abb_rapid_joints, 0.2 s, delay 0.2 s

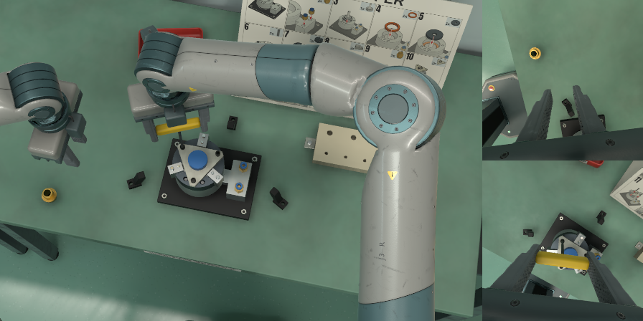R joints 115 -1 -110 91 -64 71 63, 540 115 212, 0 0 -100, 34 -94 0, 79. L joints 107 59 -108 124 96 -83 -30, 494 304 159, 0 0 -100, 100 -8 0, 36. Torso joints 680. Base. Camera 119 -40 1328, 32 3 -95, 13 -99 1
T_ROB_R: MoveAbsJ [115.1,-0.6,-110.0,90.7,-64.1,71.3,62.7], vmax, fine, tool0;
T_ROB_R: g_MoveTo 78.8;
T_ROB_L: MoveAbsJ [107.2,58.5,-107.6,124.1,95.6,-82.5,-30.5], vmax, fine, tool0;
T_ROB_L: g_MoveTo 35.8;
Set_torso [679.5];
Set_base [0.0,0.0,0.0];

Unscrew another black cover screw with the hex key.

T_ROB_R: MoveAbsJ [109.3,1.1,-102.5,90.5,-70.6,78.2,1.6], vmax, fine, tool0;
T_ROB_R: g_MoveTo 68.9;
T_ROB_L: MoveAbsJ [107.4,58.5,-107.5,124.0,95.8,-82.7,-30.5], vmax, fine, tool0;
Set_torso [678.0];
Set_base [-0.1,0.0,0.0];
